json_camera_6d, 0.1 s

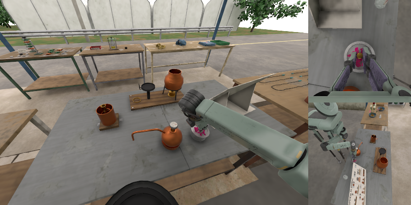R 244 129 537, 46 53 71, 42 58 -70, 15. Base. Head -15 40. Camera 1325, 0 -77 -64
{"arm": {"position": [0.244, 0.129, 0.537], "rotation": [0.783, -0.620, -0.047, 0.416, 0.579, -0.702], "gripper": 0.015}, "base": [0.000, 0.000, 0.000], "head": [-0.262, 0.698]}

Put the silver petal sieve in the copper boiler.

{"arm": {"position": [0.244, 0.123, 0.532], "rotation": [0.784, -0.619, -0.047, 0.416, 0.579, -0.701], "gripper": 0.000}, "base": [0.000, 0.000, 0.000], "head": [-0.261, 0.698]}
